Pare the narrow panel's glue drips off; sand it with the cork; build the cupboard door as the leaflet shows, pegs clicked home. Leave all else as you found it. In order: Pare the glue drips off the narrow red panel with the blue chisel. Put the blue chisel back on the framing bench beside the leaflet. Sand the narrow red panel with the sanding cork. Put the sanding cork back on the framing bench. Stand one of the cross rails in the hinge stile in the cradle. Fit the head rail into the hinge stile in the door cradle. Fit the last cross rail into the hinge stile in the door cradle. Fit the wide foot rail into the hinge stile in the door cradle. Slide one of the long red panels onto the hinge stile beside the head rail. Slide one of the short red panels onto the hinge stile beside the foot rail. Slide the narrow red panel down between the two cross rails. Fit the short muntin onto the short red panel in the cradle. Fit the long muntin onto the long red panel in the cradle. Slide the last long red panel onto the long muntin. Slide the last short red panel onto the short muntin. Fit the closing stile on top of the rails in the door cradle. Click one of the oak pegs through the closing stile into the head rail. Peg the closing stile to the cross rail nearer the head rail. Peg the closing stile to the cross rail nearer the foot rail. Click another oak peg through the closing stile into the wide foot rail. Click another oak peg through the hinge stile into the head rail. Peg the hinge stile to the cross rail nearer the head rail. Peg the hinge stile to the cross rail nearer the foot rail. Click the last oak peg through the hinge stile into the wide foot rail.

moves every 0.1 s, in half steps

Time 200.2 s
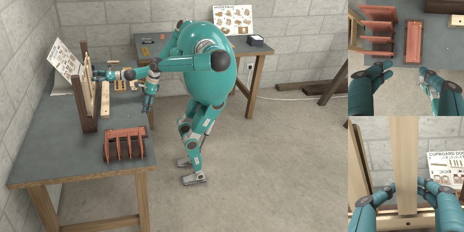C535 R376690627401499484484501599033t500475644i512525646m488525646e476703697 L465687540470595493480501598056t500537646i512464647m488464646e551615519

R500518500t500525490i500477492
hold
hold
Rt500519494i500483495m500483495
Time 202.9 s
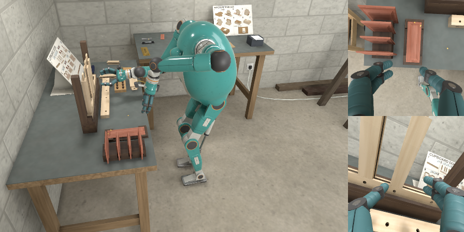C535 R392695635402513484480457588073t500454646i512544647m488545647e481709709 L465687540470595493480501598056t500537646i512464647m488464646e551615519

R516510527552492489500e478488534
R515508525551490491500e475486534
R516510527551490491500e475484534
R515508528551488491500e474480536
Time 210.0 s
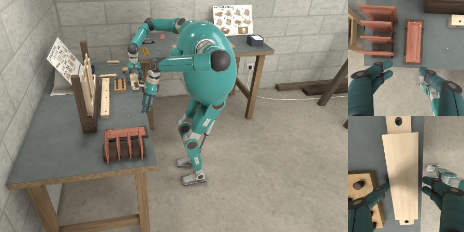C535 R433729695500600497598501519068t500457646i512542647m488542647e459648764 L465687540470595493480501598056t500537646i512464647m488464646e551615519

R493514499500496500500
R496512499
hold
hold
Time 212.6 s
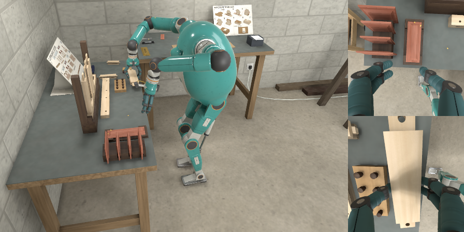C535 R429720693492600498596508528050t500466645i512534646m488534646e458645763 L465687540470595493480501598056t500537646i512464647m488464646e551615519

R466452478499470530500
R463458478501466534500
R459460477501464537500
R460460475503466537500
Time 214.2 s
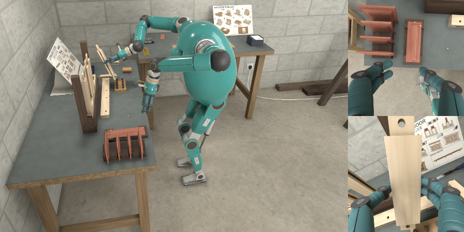C535 R391684672409537482495534594050t500466645i512534646m488534646e452641755 L465687540470595493480501598056t500537646i512464647m488464646e551615519

R459462477526488542500
R459462474528490543500
R459460477528492543500
R456466477525496538500e482500466
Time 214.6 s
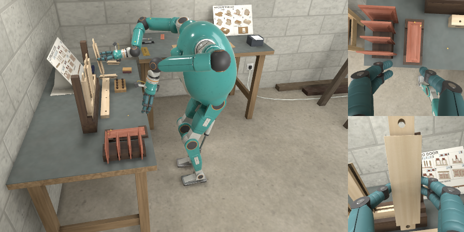C535 R381675667402510481482509598050t500466645i512534646m488534646e448643749 L465687540470595493480501598056t500537646i512464647m488464646e551615519

R446476478519498529500e482500464
R446486481512498520500
R453496488506498508500
R467500493
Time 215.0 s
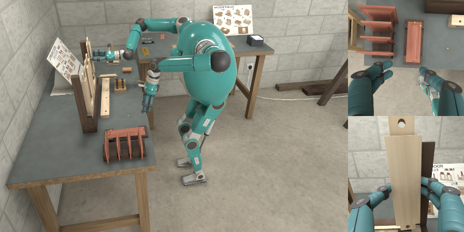C535 R370672663402499480480499598050t500466645i512534646m488534646e445643742 L465687540470595493480501598056t500537646i512464647m488464646e552616519

hold
hold
hold
hold
R498500490497504500500
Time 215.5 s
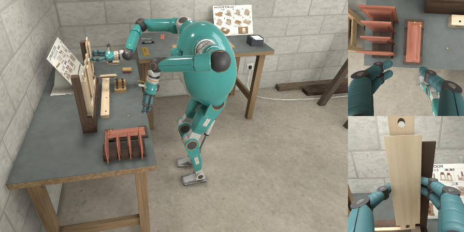C535 R370672663402499481481499598050t500466645i512534646m488534646e445643741 L466687540470595493480501598056t500537646i512464647m488464646e552616519

R500502483496506501500
R501508487496504501500
R501514496
R501516501
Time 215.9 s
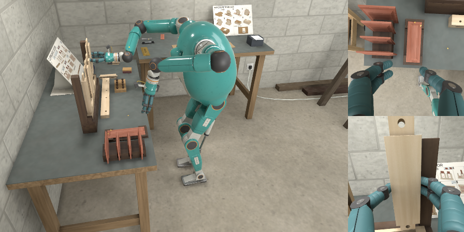C535 R370674661401498484484501599050t500466645i512534646m488534646e444646738 L465687540471595493480501598056t500537646i512464647m488464646e551616519

R503516500
R503520500
R501524499
R500534500
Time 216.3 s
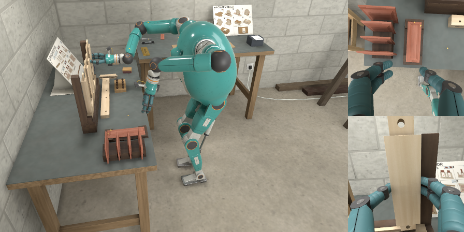C535 R370676661401497484484501599050t500466645i512534646m488534646e444648737 L466687540470595493480501598056t500537646i512464647m488464646e551615519

R500546503
R500556503
R500552503
R500504500 L497494500500500500500
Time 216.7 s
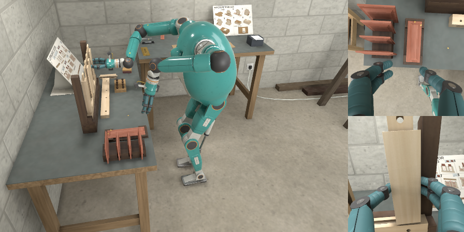C535 R370685661401498484484501599050t500466645i512534646m488534646e444652736 L465687540471595493480501598056t500537646i512464647m488464646e551616519

L503498500
R501500501
hold
hold
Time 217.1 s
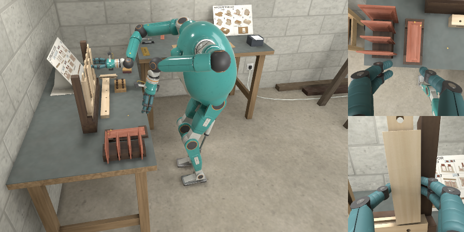C535 R370685661401498484484502599050t500466645i512534646m488534646e444652736 L465687540471595493480501598056t500537646i512464647m488464646e551615519

L500500500
Rt500516497i500488498m500488498 L500490500
Rt500499500i500499500m500499500 L500472503
Rt500499500i500501500m500501500 L497450511
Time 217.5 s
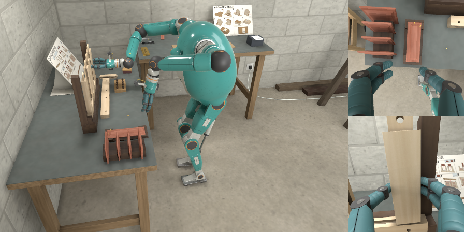C535 R370685661401498484484502599052t500465645i512534646m488535646e444652736 L465684540471595493480501598056t500537646i512464647m488464646e552616519

Rt500498500i500503500m500502500 L492432526
R507500501t500498500i500504500m500504500 L488424541
R517500503t500494500i500507500m500507500 L484420554
R530502504t500494500 L484420557
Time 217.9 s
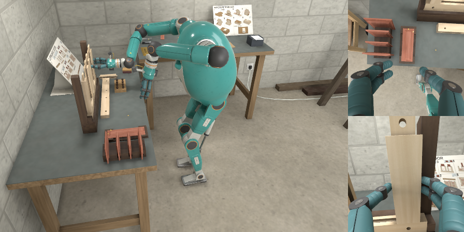C535 R372684661401498484484502599060t500461645i512539646m488539647e445652737 L463668548471595493480501598056t500537646i512464647m488464646e548610521

R541502506i500503500m500503500 L484424554
R541502506 L487438545
R533502507 L491456533
R521502504 L493474518
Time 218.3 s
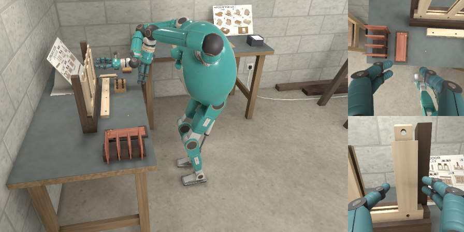C535 R380685663401498484484501599067t500457645i512542646m488542646e446653739 L460654559471595493480501598056t500537646i512464647m488464646e543600527

L496490507
hold
hold
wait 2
L501502504501500499500
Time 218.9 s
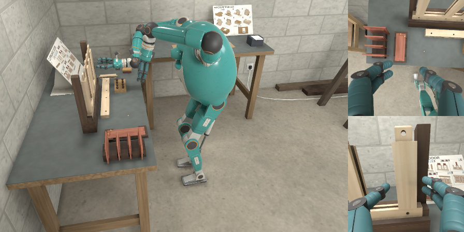C535 R381685663401498484484501599067t500457645i512542646m488542646e446653740 L460652560471595494480501598056t500537646i512464647m488464646e542598527

L502504510506500500500
L499504516513500501500
L499504521518500501500
L499504530523500502500e508504497
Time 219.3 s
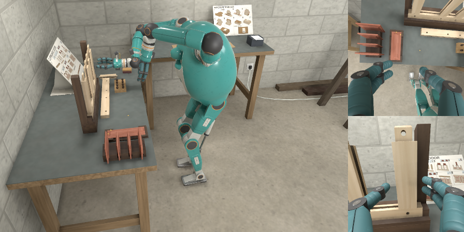C535 R381685663401498484484501599067t500457645i512542646m488542646e446653740 L460653563470596502480492598056t500537646i512464647m488464646e543599527

L498504537528498502500e511502497
L495500543534496505500e510506496
L491496547540496505500e510510493
L490490551544494506500e511514491
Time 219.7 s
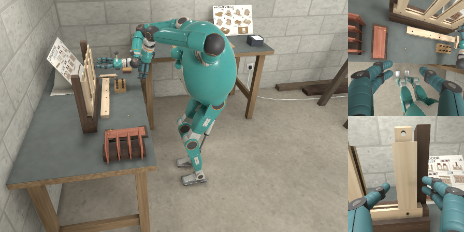C535 R381685663401498484484501599067t500457645i512542646m488542646e446653740 L459653572467592521479471593056t500537646i512464647m488464646e545600526

L487484551548490508500e513518490
L480474550552488509500e513518490
L474464547555484509500e511516491
L468456539558478509500e513520490
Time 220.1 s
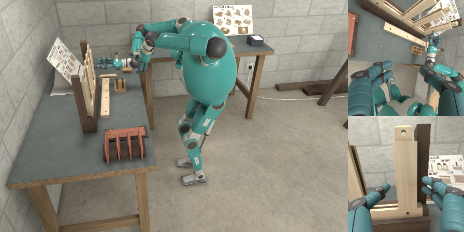C535 R381685663401498484484501599067t500457645i512542646m488542646e446653740 L454647585458573554474434570056t500537646i512464647m488464646e547603524

L461448529562472510500e511524489
L454444513562468510500e511528489
L446444495565462507500e507528487
L440450476564458503500e504530487
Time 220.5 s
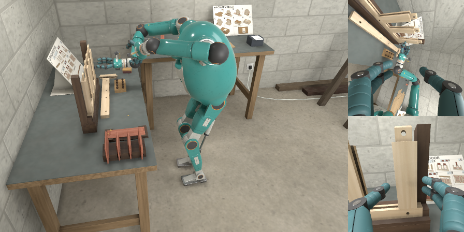C535 R381685663401498484484501599067t500457645i512542646m488542646e446653740 L443634588439539569468408524056t500537646i512464647m488464646e549608522

L436460454564452500500e501530487
L437474439562448496500e498532487
L438494423561442489500
L445510422558444481500
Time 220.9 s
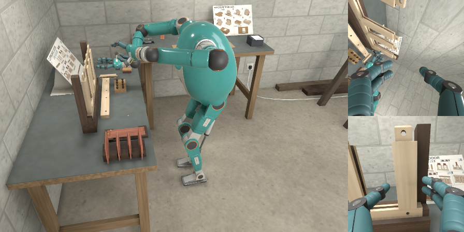C535 R381685663401498484484501599067t500457645i512542646m488542646e446653740 L429628575415512552467412466056t500537646i512464647m488464646e549615519

L461504445556456479500
L478484479553468482500e487522493
L490472504552480484500e487522493
L496474518551486479500e483520495
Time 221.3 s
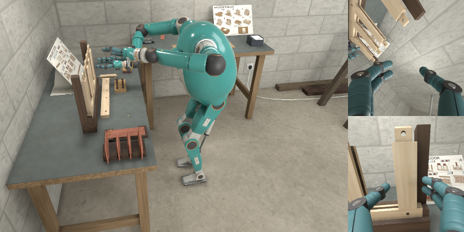C535 R381684663401498484484501599067t500457645i512542646m488542646e446653740 L423625568406508533469440426056t500537646i512464647m488464646e546619518

L499496516549484472500
L499538496542474460500
L502584472529466447500
L515610459519464440500
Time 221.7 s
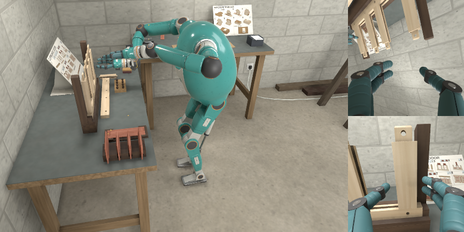C535 R381685663401498484484501599067t500457645i512542646m488542646e446653740 L423634567406528520473475407056t500537646i512464647m488464646e542622517

L529608461513464440500e487500499
L536586468512466445500e482494502
L534556474513470452500e477494503
L531534480512474459500e477494503
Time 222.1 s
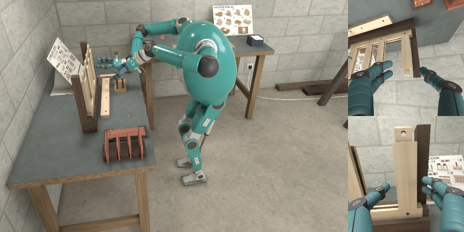C535 R381685663401498484484501599067t500457645i512542646m488542646e446653740 L429652560420559505488492401056t500537646i512464647m488464646e539621517

L532526487511478460500e477494503
L537518494508482463500e479490505
L540516499506484465500e479492505
L540508499505486466500e477490506
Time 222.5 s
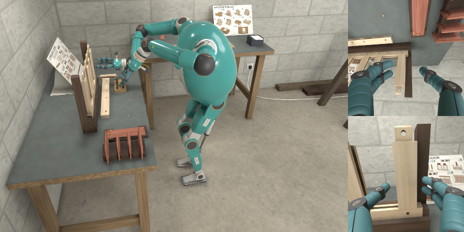C535 R381685663401498484484501599067t500457645i512542646m488542646e446653740 L438659558443582498505501400056t500537646i512464647m488464646e535619518

L542508502505488466500e480488506
L541500504502490469500e486484506
L541500504502492472500e486488506
L540498505501492473500e487490504
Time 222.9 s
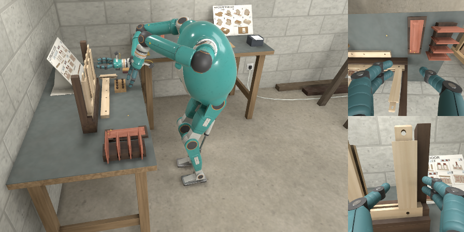C535 R381685663401499484484501599067t500457645i512542646m488542646e446653740 L448660558464593497513502401056t500537646i512464647m488464646e532616519

R500496500500500500500 L535492504501494476500e487490504
L530492504501496479500e490490504
L528496502501496482500e492494503
L524494504501496484500e494494503
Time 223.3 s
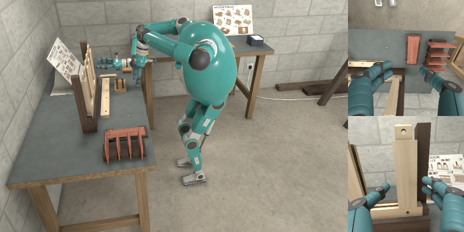C535 R381685663401499484484501599067t500457645i512542646m488542646e446653740 L456659559480598497517500401056t500537646i512464647m488464646e529614520

L520490503500498489500e497490503
L516496501498500490500
L510496501500500494500
hold
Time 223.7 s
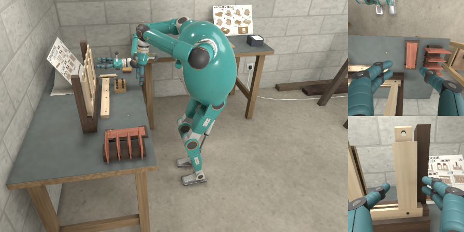C535 R381685663401498484484501599067t500457645i512542646m488542646e446653740 L460657560486599496518499402056t500537646i512464647m488464646e529613520

hold
L500498500
hold
hold
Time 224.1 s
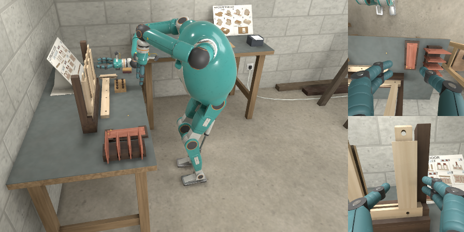C535 R381685663401499484484501599067t500457645i512542646m488542646e446653740 L460657560487599497518499402056t500537646i512464647m488464646e529613520

R496496504496496499500 L498506490501492499500t500493500i500507500m500507500
R492490511489492497500 L500512477503484497500t500488500i500512500m500512500
R488486521480488497500 L501520465504476499500t500488500i500512500m500512500
R485480530473482496500 L501528453506468497500t500498500i500501500m500501500
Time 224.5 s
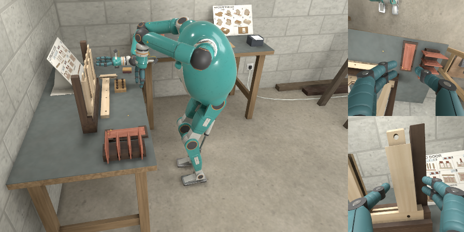C535 R379682666403498477477513597068t500457645i512542646m488542646e448651744 L460661554489599498532501405035t500526646i512475647m488475647e531613520

R485470538467476491500 L500536439506458497500t500491497i500507498m500506498
R488464547466470489500 L499542429506452497500t500496500i500504500m500503500
R498456557467464488500 L500544425506450497500t500493498i500506499m500505499
R510452565471460483500 L500546422503448497500t500485495i500512497m500512497
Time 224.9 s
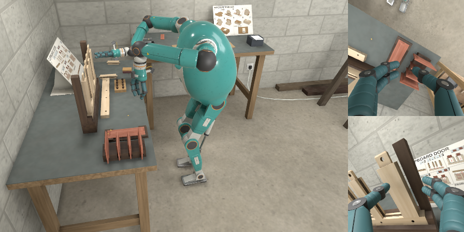C535 R378673677411498455458538582068t500457645i512542646m488542646e456643762 L460670538492600499564504423024t500520644i512479646m488479646e536615519

R528452569483460478500 L500544422503448497500t500498500i500501500m500501500
R544460567495460473500 L502544424503448497500t500493498i500506498m500505499
R552476561505464469500 L502542426503450497500t500508503i500495502m500496502
R557488556514470466500 L499542429503454497500
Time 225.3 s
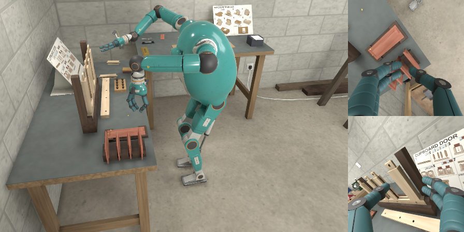C535 R388667691428515433447550568068t500457645i512542646m488542646e475629780 L460680521496600500589504454018t500517644i512482646m488482645e538617518

R546496542517480474500 L499532446501466499500i500496502
R530502526512490484500 L499520466499478499500
R521504515510494487500 L500514475499482499500
R517504517510496487500e524506512 L500512477500484500500e496502499
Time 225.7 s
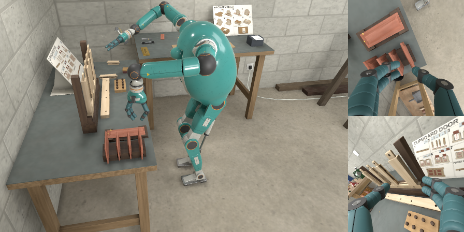C535 R395667697436531430448550569068t500457645i512542646m488542646e485624785 L460685513497600499596503471024t500521645i512480647m488480646e536619518

R517502517511496489500e526518514 L500514477500484500500e497500503
R519504518511496489500e523508511 L500512477500484500500e493498502
R524500524514496486500 L499516469501480499500e492504500
R540508539524496476500 L499532446500466497500
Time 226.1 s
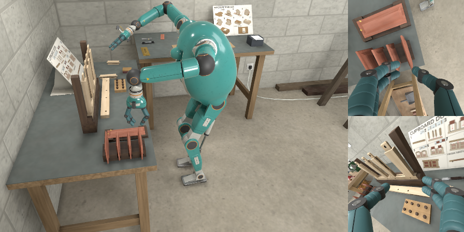C535 R401669703442546432452548573068t500457645i512542646m488542646e491624787 L460688506498600500599502486024t500521645i512480647m488480646e535619518

R553510551532498470500 L500538434500456497500
R555512559536502468500 L500536439500458497500
R553510563539506468500 L501530450500466497500
R551506566541508470500 L499522466500476497500
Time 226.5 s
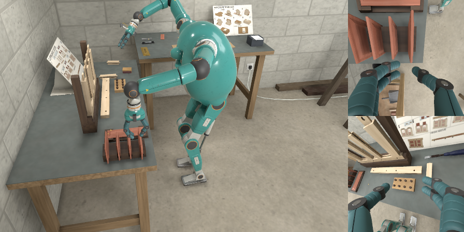C535 R414672716455575451464535587068t500457645i512542646m488542646e499610786 L460696494500600500599500516025t500521645i512480647m488480646e530624518

R548502563539510471500 L500514480499486499500
R545498563541514475500 L501506490
R541494559539514480500 L500500497
R535492550534514482500
